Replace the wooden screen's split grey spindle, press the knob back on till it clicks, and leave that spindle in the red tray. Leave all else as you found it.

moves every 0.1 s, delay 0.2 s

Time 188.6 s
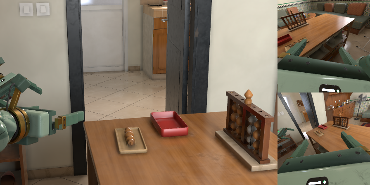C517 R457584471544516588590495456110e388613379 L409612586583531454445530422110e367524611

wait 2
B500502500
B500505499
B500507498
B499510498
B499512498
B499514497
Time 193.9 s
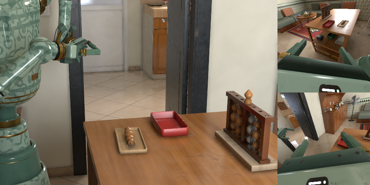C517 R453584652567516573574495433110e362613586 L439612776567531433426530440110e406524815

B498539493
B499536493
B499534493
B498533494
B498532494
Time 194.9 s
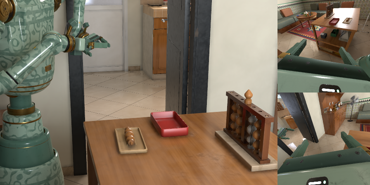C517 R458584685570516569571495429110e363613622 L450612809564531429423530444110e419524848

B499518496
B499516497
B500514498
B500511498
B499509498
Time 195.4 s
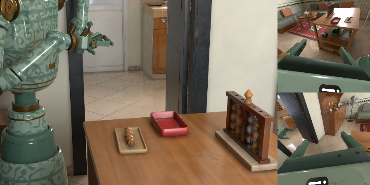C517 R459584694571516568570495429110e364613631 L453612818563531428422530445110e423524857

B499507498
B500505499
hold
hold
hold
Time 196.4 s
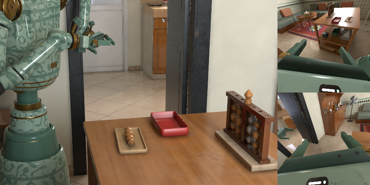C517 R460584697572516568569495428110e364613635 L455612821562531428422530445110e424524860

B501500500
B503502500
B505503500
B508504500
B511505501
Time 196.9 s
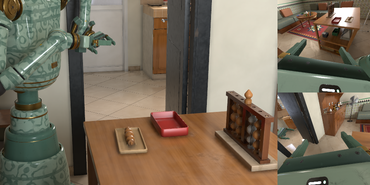C517 R461583697572516568569495428110e366613635 L456612822562531428422530445110e425524860

B513507501
B515508501
B517509501
B520510501
B522512501
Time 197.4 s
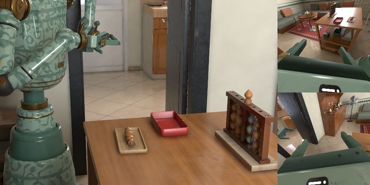C517 R470583699571516568570495428110e374613637 L464612824563531428422530445110e433524862

B524513501
B526513501
B528514501
B529515501
B531516502
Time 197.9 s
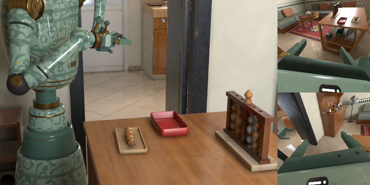C517 R485583703571516569570495429110e390613640 L479612827563531428422530445110e448524866

B532517502
B533518501
B535518501
B536518502
B536519502
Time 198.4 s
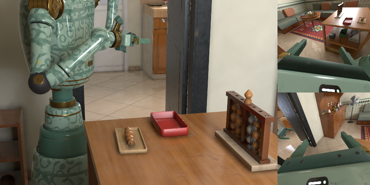C517 R505583708571516569570495429110e410613644 L498612832563531429423530444110e467524871

B536519502
B537519502
B537519502
B536519501
B536519501
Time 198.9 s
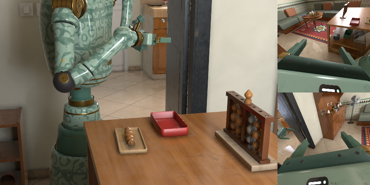C517 R528584714570516569571495430110e433613650 L520612838564531429423530444110e488524876

B536519502
B535518502
B535518502
B534518502
B532517501
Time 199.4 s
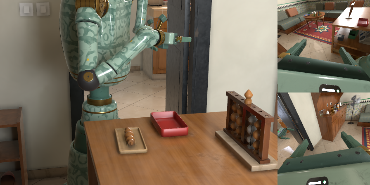C517 R549584720570516570571495430110e455613655 L541612844564531430423530443110e509524882

B531516501
B530515501
B528515501
B526514502
B525513502
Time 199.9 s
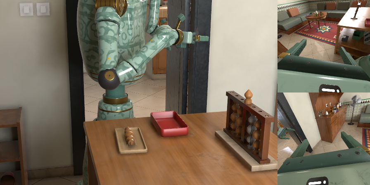C517 R568584725569516570572495430110e474613659 L559612849564531430424530443110e527524887

B523511501
B520510500
B518510501
B516508501
B513507501
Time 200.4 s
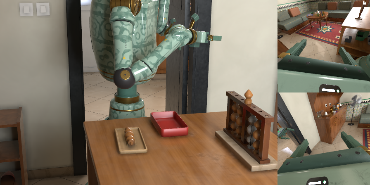C517 R581584728569516571572495431110e488613663 L572612852565531430424530443110e539524890

B511506500
B509504500
B506503500
B503502500
hold
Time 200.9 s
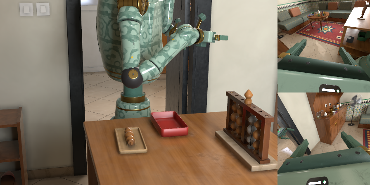C517 R588584730569516571572495431110e494613664 L578612854565531430424530443110e545524892

hold
hold
hold
hold
R500501500 L500501500
R500508500e501504493 L500507500e505508499
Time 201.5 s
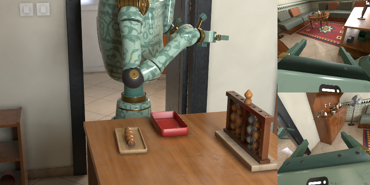C517 R588584730569516571572495431110e495613664 L578612854565531430424530443110e546524892

R500516500e502510488 L500516500e509516497
R500520500e503515489 L500519500e510520497
R500516500e503514493 L500516500e509517497
R499509500e502508495 L499509500e506511498
Le503503499
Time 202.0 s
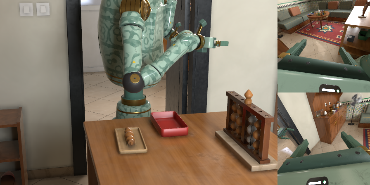C517 R588592730569516571572495431110e495618660 L578620854565531430424530443110e550532891

R499499500
hold
hold
hold
R497501496495497496460
R494501492490494491500
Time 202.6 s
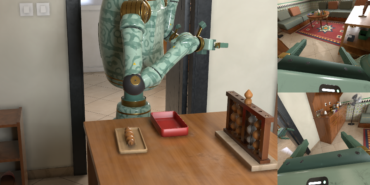C517 R588592730569516571572495431110e495618659 L578621854565531430424530443110e550533891

R493502485486491487500
R493503479484489485500
R496504474487490487500
R499504472493492492500
R502503473504493498500e491494495
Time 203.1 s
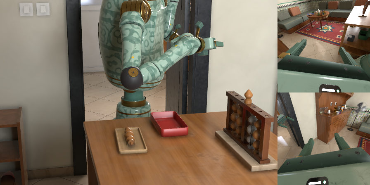C517 R585593723561519577577465447070e492604643 L578621854565531430424530443110e550533891

R502500474516493503500e491512511
R501492472530495506500e488527525
R499484468540498507500
R499481464545503508500
R501481460546507510500
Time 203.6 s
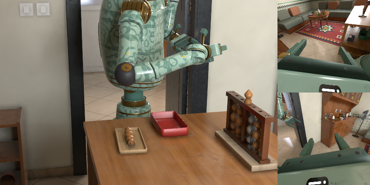C517 R585592707553496585583482448070e486610650 L578621854565531430424530443110e550533891

R504484457545510513500
R506488455543512515500
R509490453541514516500
R511491452539515517500
R512492454533516515500
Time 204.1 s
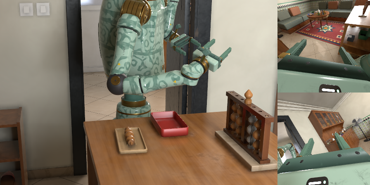C517 R588583684572452550569547445070e477621669 L578621854565531430424530443110e550533891

R512493456527518513500
R511495459520519512500
R509497462514519512500
R508499464508521512500
R508500464502522512500
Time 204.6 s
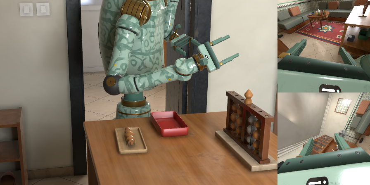C517 R594580659592461500536585461070e475620668 L578621854565531430424530443110e550533891

R507501464496523514500
R507501464492523517500
R508499464490521520500e522480467
R510498465490518522500
R510499469493513525500
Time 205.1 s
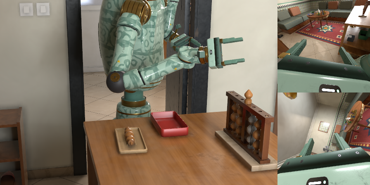C517 R599580639591484462494586450070e483612652 L578621854565531430424530443110e550533891

R509500472496509527500
R505501476497506528500
R501502479499503528500
R496503479501501529500
R492504478501500531500
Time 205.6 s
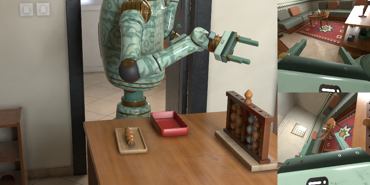C517 R604580623581521445446564446070e495594636 L578621854565531430424530443110e550533891

R487506474503499532500
R483509470505499534500
R481517466509497537500e525481496
R482522465513496537500e533488501
R487521475512495529500
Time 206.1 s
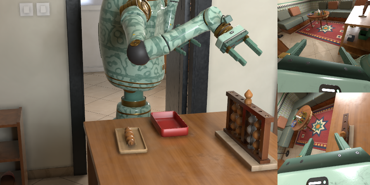C517 R598585608554566447419524447070e505578629 L578621854565531430424530443110e550533891

R493515487509495519500
R497508496505497510500
hold
hold
R500509498500501499480
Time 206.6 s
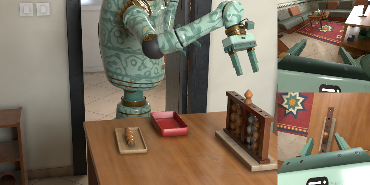C517 R593593598526589463418500442070e515575630 L578621854565531430424530443110e550533891

R502519496
R503529494
R503535493
R502533495499500499500
R501527497
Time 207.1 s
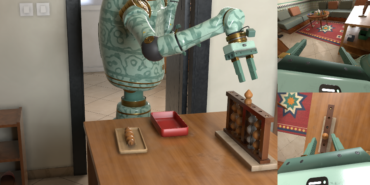C517 R594603596526589463418500443050e514579631 L578621854565531430424530443110e550533891

R500521499
R499516500
R499509500
hold
hold
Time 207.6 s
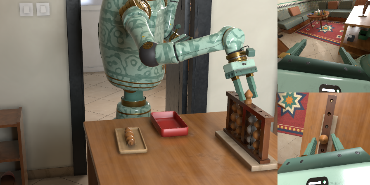C517 R595616595527589462418500443050e511583632 L578621854565531430424530443110e550533891

R500499500500500500460
R500499500500500500460
R500500500500500500460
R500500501500500500490
R500499501500500500490
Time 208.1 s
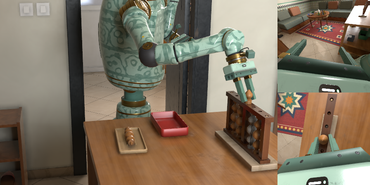C517 R595616595527589462418500443026e511583632 L578621854565531430424530443110e550533891

R500498501500500500490
R500496501
R500494501
R500492501
R500492500
R500490500
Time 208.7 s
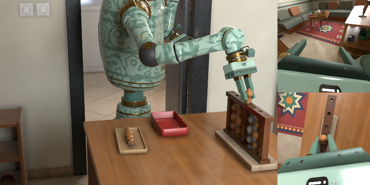C517 R595614595526589462418500443026e512583632 L578621854565531430424530443110e550533891

R500489500
R499490500
R499494500
hold
R500499500
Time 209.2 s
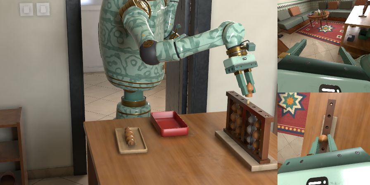C517 R595609595527589462418500443026e512581632 L578621854565531430424530443110e550533891

hold
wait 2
R500492502500501500500
R499485508500503500500
R498487523500505501500
R498492539500507501500
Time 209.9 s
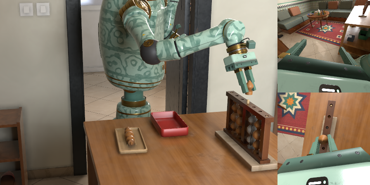C517 R595606597526589462417500445026e513580631 L578621854565531430424530443110e550533891

R499497550501507500500
R499500555501507500500e509505504
R498502557501508501500
R499505556501509501500
R499514554501509501500
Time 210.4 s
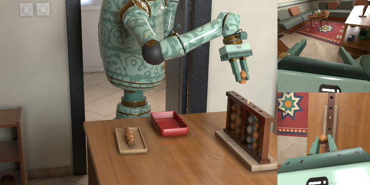C517 R594604623520589459410501457026e516581633 L578621854565531430424530443110e550533891

R498525550500510501500e517499506
R498537540500511500500e514506508
R498547528501510500500e509518512
R498554516501509500500
R499556507500508500500
